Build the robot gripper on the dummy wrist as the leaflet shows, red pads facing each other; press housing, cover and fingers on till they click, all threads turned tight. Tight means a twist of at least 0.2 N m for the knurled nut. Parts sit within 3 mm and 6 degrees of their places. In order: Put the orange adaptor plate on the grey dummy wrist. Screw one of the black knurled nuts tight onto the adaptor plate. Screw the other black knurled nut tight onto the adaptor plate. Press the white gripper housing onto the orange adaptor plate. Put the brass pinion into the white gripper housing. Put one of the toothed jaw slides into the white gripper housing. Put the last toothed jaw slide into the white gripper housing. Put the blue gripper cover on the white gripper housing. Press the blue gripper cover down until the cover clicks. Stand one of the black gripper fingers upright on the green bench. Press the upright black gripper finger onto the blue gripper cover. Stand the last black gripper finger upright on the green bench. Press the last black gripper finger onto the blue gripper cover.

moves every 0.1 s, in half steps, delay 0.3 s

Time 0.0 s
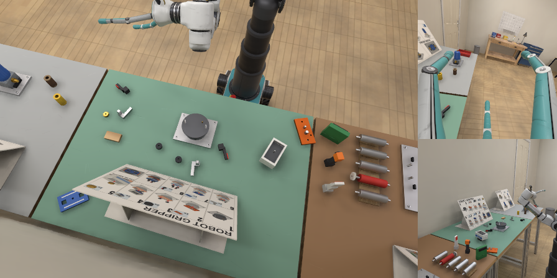C567 R429646427408520532537525590175t500404700i583548700m417548700e503690470

R503498501
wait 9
R503500488499496498500t500506500i495497500m505497500e521500492
R505504469497490495500t500512500i490494500m510494500e548500480
R509510440496482491500t500512500i490494500m510494500e587498459
R514514416494474487500t500511500i491495500m509495500e609494446
R522518388493466486500t500511500i490495500m510495500e596488441
R528518367491458482500t500511500i490495500m510495500e565486445
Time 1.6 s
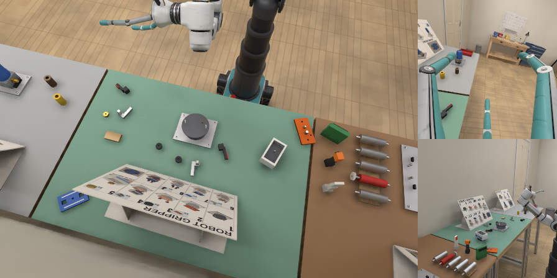C567 R429648422407523528533525591157t500415700i574542700m426542700e510690467

R539516353491454482500t500511500i491495500m509495500e522488452
R546514350491452482500t500511500i491494500m509494500e507488455
R556512352491452482500t500511500i491494500m509494500e507488455
R564508355491452482500t500511500i490494500m509494500e518486454
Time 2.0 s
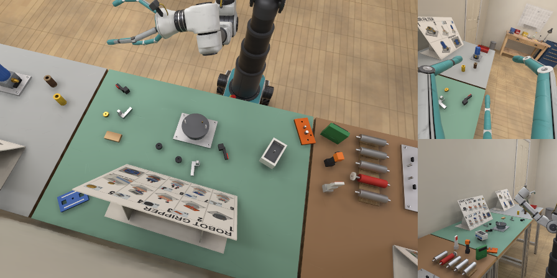C567 R433651401406533507517526595130t500429700i562536700m438536700e523688457

R574502357491452482500t500501500i498499500m502499500e523482454
R582498360492452484500t500506500i492496500m508496500e525480455
R591494364493452486500t500503500i497498500m503499500e513482458
R596492371494454487500m504498500e490486460
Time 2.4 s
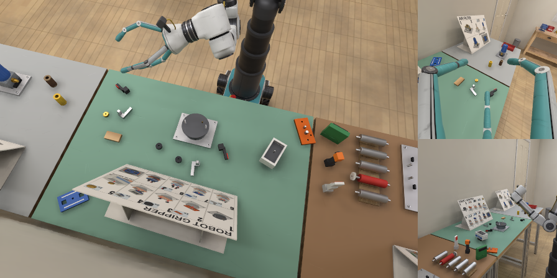C567 R443654374411542481494529595106t500442700i551530700m448530700e525686449

R605490375496454486500t500504500i495497500m505497500e490486460
R609488380496454486500t500500499i500500499m500499500e503482459
R616486385496452486500t500499500i501501500m499500500e507480459
R621484392497452488500e493482461
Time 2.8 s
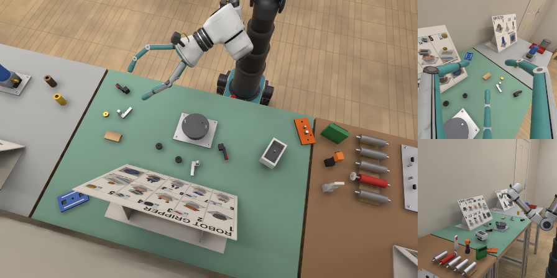C567 R458654350423548458472534590097t500445700i547527700m453527700e526683442

R627482400498454490500i501501500e495482461
R631482407500454491500e506480462
R638482413500454491500e509478463
R643478419500454491500e504476463
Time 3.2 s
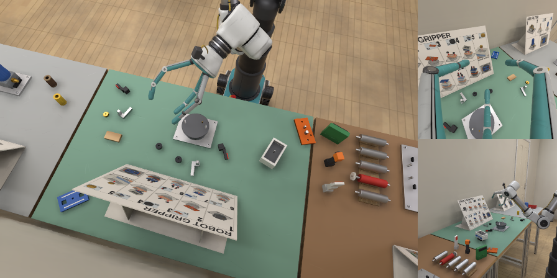C567 R479652331439552440453537580098t500444700i548528700m452527700e526680436

R647480428500454491500e486478460
R651480435501454493500e493478461
R652484443504452494500e493478461
R656486451505452496500e493474461
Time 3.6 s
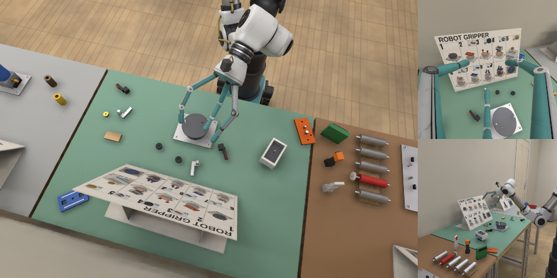C567 R503649316459554427436540566098t500444700i548528699m452527700e527676429

R661486462506452495500e503474463
R663490470507454497500e497472461
R665494480508454498500e500470462
R665498489509454500500e503470463
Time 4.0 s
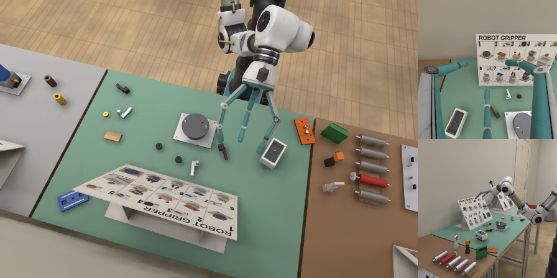C567 R530648306480557420422540548098t500444700i548528699m452527700e526672423

R665502497511452499500e495468462
R665508508513452500500e500466462
R663514518517452503500e494462459
R661522528518452505500e504462461
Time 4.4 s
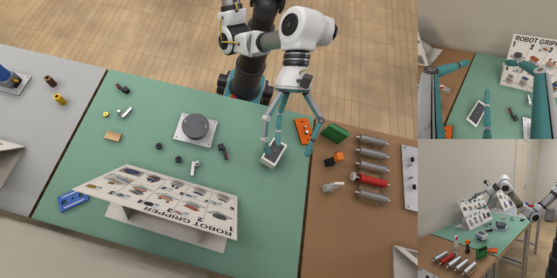C567 R558647304501561421412538529098t500444700i548528699m452527700e527667417

R657532541521452508500e499460461
R650542551524452509500e508462465
R641554564527452511500e503458463
R630566574534454515500e498452459
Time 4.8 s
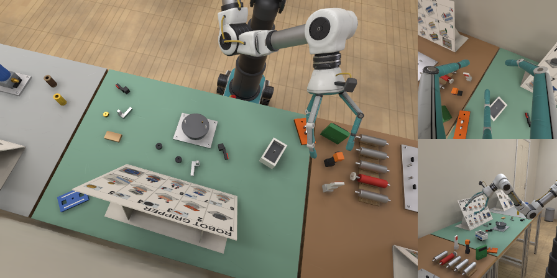C567 R586651308519569430406534508098t500444700i548528699m452527700e527661410

R610578583538456520500e498450459
R587590591542460522500e499448461
R552604597547468529500e494448463
R519612597550476532500e489446463
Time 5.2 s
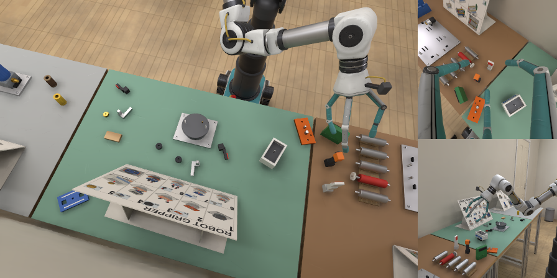C567 R608663320528581449404526488098t500444700i548528699m452527700e528653404

R475614587555488536500e479444461
R440612575553498537500e472448464
R424606554545506534500e470462474
R424600536535512528500e477486489
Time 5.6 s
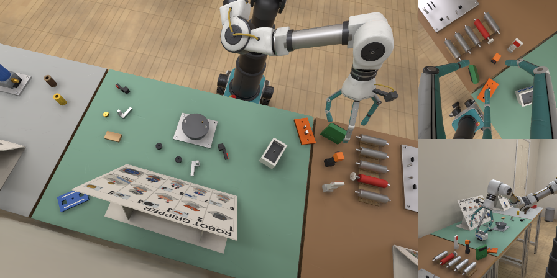C567 R613682338518596477403513479098t500444700i548528699m452527700e526645398

R447594518523510516500
R471586509
R485580505
R489586505t500502502
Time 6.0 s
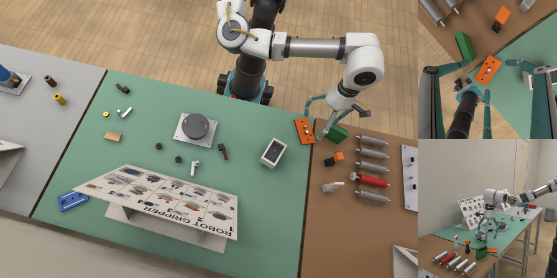C567 R601698346502600498401502485099t500444699i548528699m452527700e522641395

R493584503t500504503
Rt500506504
Rt500508505
Rt500510505
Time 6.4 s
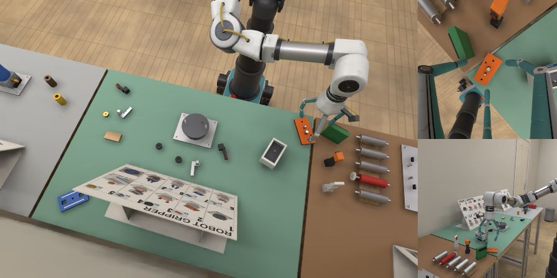C567 R600701346512599499402511486102t500439696i548528699m452527700e518645397

Rt500511506
Rt500511506
hold
R506506493501500502500t500509505
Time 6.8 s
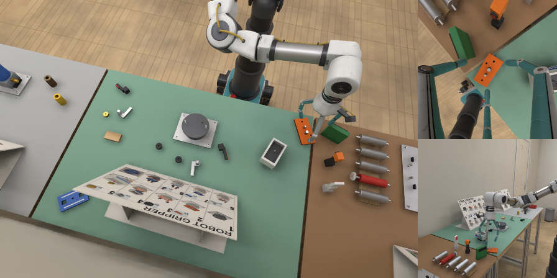C567 R600701346515599499402515485101t500441697i548528699m452527700e518645397

Rt500508504
hold
hold
Rt500504500
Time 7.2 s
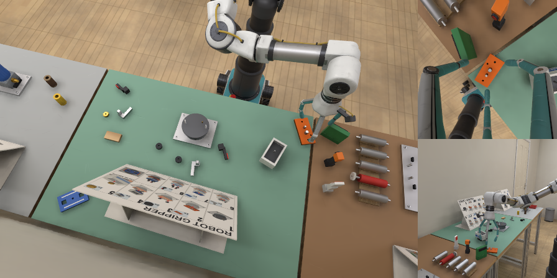C567 R601700345521598500403521485098t500445702i548528699m452527700e515647398

R500508500
R498506501t500503499
R498504501t500503499
R501502502t500503499
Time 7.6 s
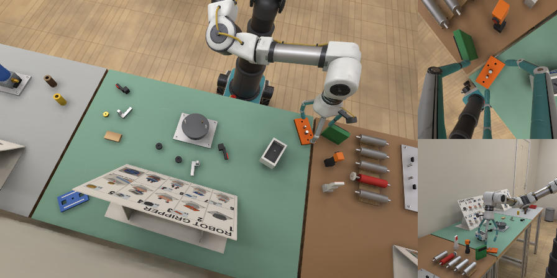C567 R601700345518598500403518485097t500446702i548528699m452527700e516646397

R501500502t500503499
hold
R503494501499500503500t500502499
R503480501t500501500
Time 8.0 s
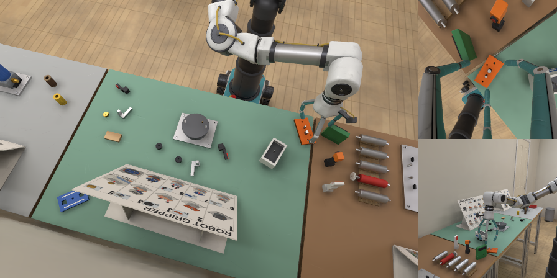C567 R601700345516599500402516485097t500446700i548528699m452527700e516646397

R504460503498496501500t500499500
R505436502496488502500t500497500e500466480
R504428505495470503500t500497500e496452473
R504432505491446504500e485428463
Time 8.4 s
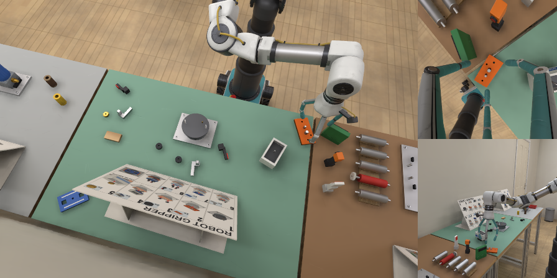C567 R601698345515599500402515485096t500447700i548528699m452527700e516645397

R505448506489422505500e483426464
R503462507487402506500e486430467
R503474507488390508500
R504484509488384508500
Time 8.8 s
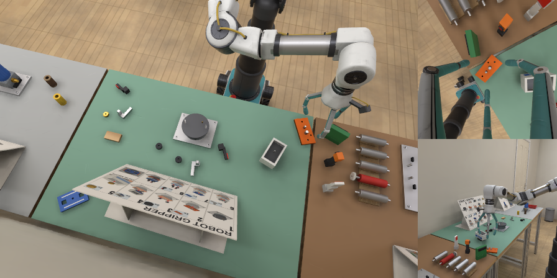C567 R601687345514599499409512460098t500444700i548528699m452527700e514636392

R506492508490382507500
R504498509490382507500
R504504509490380507500
R503508507490380507500e502468490
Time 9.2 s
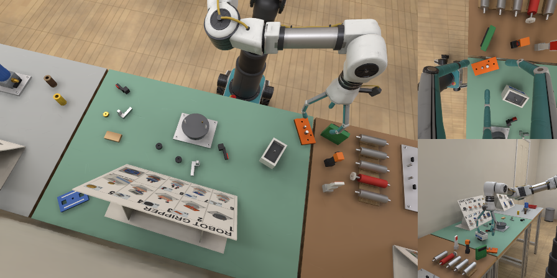C567 R601684346510600499451504413098t500444700i548528699m452527700e514627388

R504512509492380506500e502470490
R503516507494380505500e505472491
R503524507494380507500
R503528507496380506500
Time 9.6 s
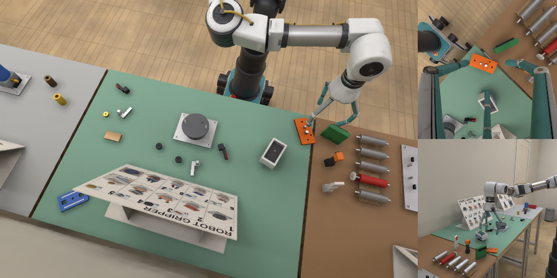C567 R602685347506600499516498401098t500444700i548528699m452527700e514622386

R504536509497382508500
R504542509496382506500
R503550507498386505500
R501560506498392505500
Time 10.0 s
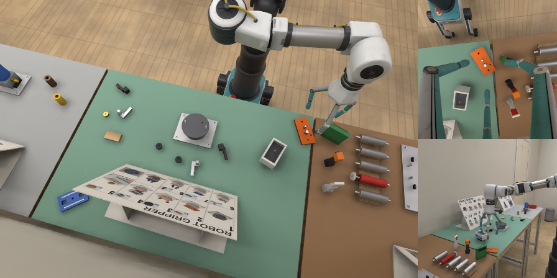C567 R602690349503600500575498434098t500444700i548528699m452527700e515619386

R501568506500408504500
R501574506500428504500
R503568505500450504500
R502556504499470503500
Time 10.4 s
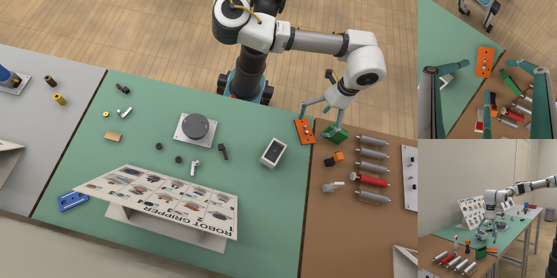C567 R602699349500600500599500490098t500444700i548528699m452527700e517621386

R502538504
hold
R501508502
R501502502500500500500
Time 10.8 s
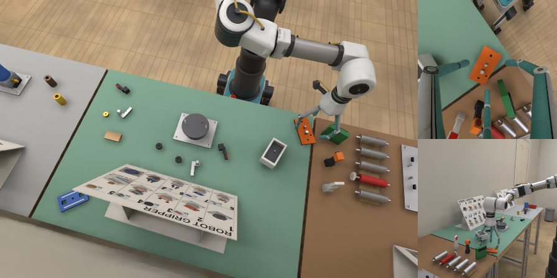C567 R602709350498600500599502512098t500444700i548528699m452527700e520624387

hold
hold
hold
hold
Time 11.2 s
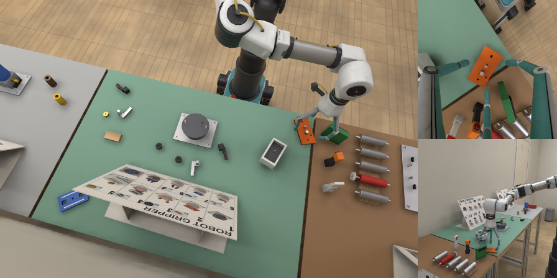C567 R602710350498600500599502513098t500444700i548528699m452527700e520625388

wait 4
R501496502
hold
hold
hold
Rt500502500i498499500m502499500
R501502502i498498500
R501506502t500506500i492495500m508496500
R504512503499500498500t500503500i497498500m503499500
R504512503t500504500i495497500m505497500
